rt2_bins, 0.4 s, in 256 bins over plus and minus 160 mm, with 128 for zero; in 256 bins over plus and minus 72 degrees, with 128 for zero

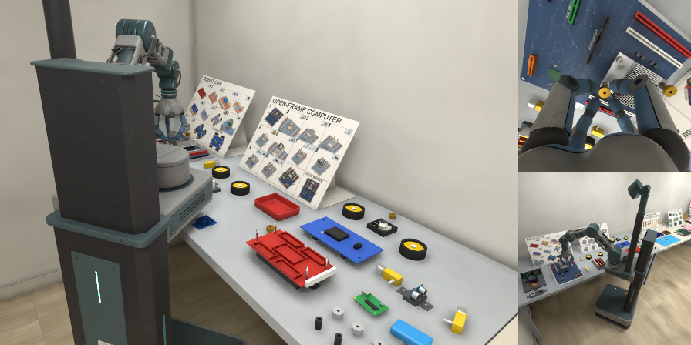R 524 255 83, 0 0 -100, 63 -77 0, 30, tips 0 -24 158, 25 0 158, 0 25 157, -24 0 158. Base. Camera -762 -521 558, 88 27 -39, 32 -95 5

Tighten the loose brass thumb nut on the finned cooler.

0 128 128 128 128 128 216 208 128 128 128 128 128 128 128 128 128 128 128 128 128 128 128
